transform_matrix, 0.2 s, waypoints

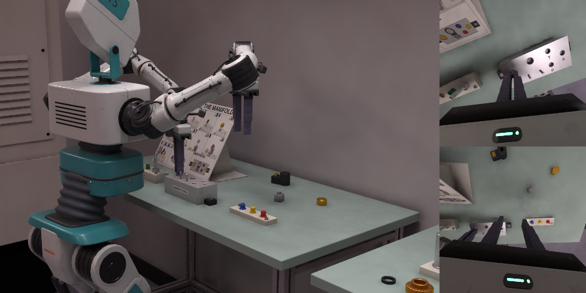R 401 -293 1064, 0 0 -100, -30 -95 0, 52. L 319 -71 903, 0 0 -100, -39 -92 0, 7. Base. Camera -1121 -1632 1462, 71 67 -22, 69 -73 0
right matrix: 0.953 -0.304 0.001 0.401 -0.304 -0.953 0.000 -0.293 0.001 0.000 -1.000 1.064; gripper: 0.052
left matrix: 0.922 -0.386 0.002 0.319 -0.386 -0.922 0.001 -0.071 0.002 -0.001 -1.000 0.903; gripper: 0.007
base: 0.000 0.000 0.000

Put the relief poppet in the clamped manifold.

left matrix: 0.925 -0.380 0.002 0.319 -0.380 -0.925 0.000 -0.071 0.002 -0.001 -1.000 0.903; gripper: 0.022
